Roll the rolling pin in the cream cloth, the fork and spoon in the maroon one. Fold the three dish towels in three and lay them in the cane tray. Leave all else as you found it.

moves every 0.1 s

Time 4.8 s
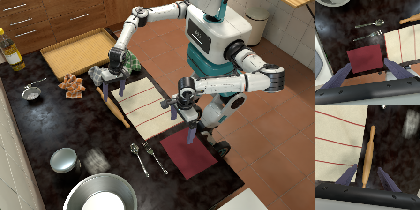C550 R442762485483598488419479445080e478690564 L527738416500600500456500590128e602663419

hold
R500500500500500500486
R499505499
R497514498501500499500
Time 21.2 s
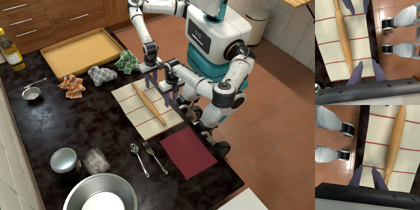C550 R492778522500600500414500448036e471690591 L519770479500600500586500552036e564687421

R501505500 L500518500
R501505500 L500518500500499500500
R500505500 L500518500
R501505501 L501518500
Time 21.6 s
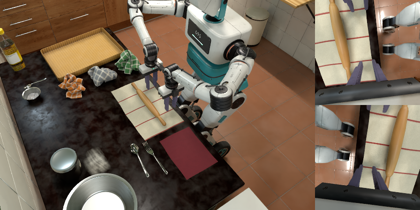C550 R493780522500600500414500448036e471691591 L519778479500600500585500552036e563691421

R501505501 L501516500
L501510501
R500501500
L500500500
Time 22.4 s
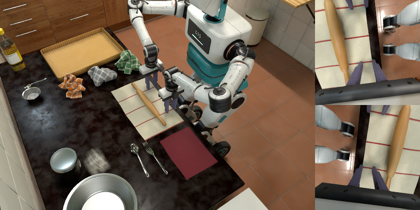C550 R493781522500600500414500448036e471692591 L519781479500600500585500552036e562694421

R500503500 L500502500
R500503500
R500502500 L500501500
R500502499 L500501500
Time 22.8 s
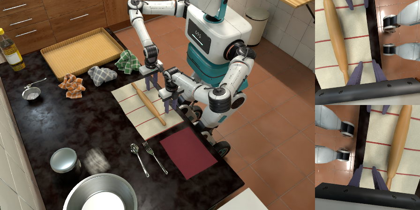C550 R493782522500600500414500448036e471693591 L519782479500600500585500552036e562694421

L500502500
R500501500
hold
hold
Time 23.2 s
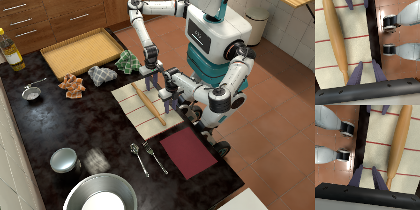C550 R493783522500600500414500448036e471693590 L519782479500600500585500552036e562694421

R500501500 L500501500
R500502500
L500502500
R500503500
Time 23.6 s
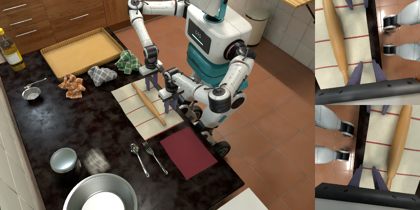C550 R493783522500600500414500448036e471693590 L519783479500600500585500552036e562695421

L500502500
hold
L500503500
hold
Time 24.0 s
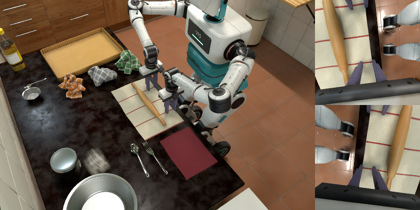C550 R493783522500600500414500448036e471693590 L519783479500600500585500552036e562695421

hold
hold
L500502500
R500502500
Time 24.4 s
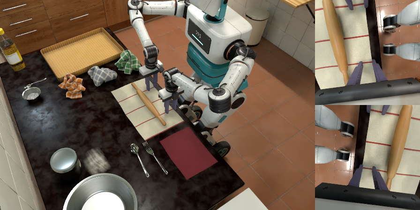C550 R493783522500600500414500448036e471693590 L519783479500600500585500552036e562695421

hold
L500503500
R500503500
hold
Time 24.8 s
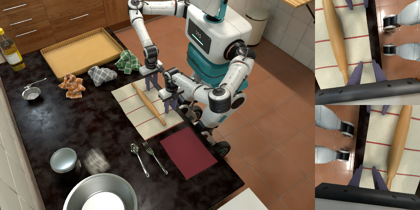C550 R493783522500600500414500448036e471693590 L519783479500600500585500552036e562695421

hold
R499503500500500500492 L499503499500500500492
R498503499 L498503499
R497503498 L497503498
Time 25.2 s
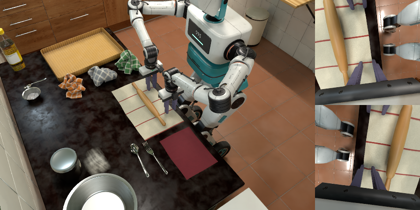C550 R493783522500600500414500448028e471693590 L519783479500600500585500552036e562695421

R497503498500500500492 L496502497
R496503498 L497503497500500500492
R496503498500500501492 L497503498
R496503498 L497503498500500500492
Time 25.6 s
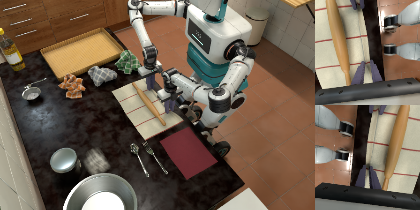C550 R491783521500600500414500448012e471693590 L517783479500600500585500552013e562695421

R496503498500500500495 L496503497
L497503497500500500495
R498504499500500500497
L500503499500500500497
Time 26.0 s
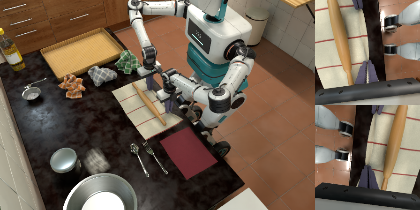C550 R491783521500600500415500448002e471693590 L516783478500600500585500552002e562695421

R499503500
L501503500500500499497
R499503500500500500497 L501504500
hold
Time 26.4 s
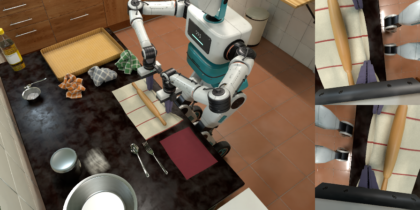C550 R491783521500600500415500448002e471693590 L516783478500600500585500552002e561695421

L501504500500500500500
hold
hold
R498498500 L500498499
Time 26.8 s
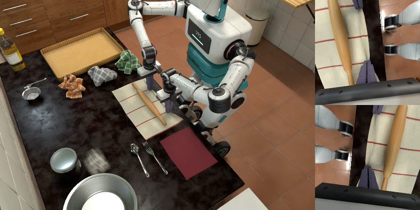C550 R490783521500600500415500448002e471693590 L516783478500600500585500552002e562695421

R497492499 L499493499
R497488499 L498489498
R497487499 L498487498
R495487497 L496487497
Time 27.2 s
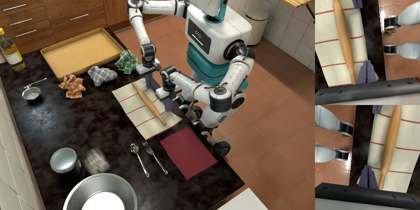C550 R489778520500600500415500448002e471691590 L515778477500600500585500552002e562693421

R495488497 L495488496
R495489497 L494489496
R494489496 L494489496
R493490496501500499500 L493491496500500499500
